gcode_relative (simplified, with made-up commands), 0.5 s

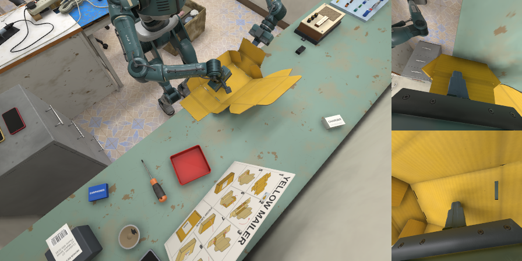R 529 -37 815, 2 44 -90, 0 -90 -44, 0. L 500 165 877, 0 -71 -70, 100 -1 1, 0. Base. Camera 868 -527 1576, -30 26 -92, 68 74 -2

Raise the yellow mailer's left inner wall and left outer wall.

T1 G91 G1 X0.0 Y0.0 Z0.0 A0.0 B0.0 C0.0 S0.6
T2 G91 G1 X1.0 Y-46.2 Z-4.8 A-0.2 B-0.2 C-0.1 S40.0
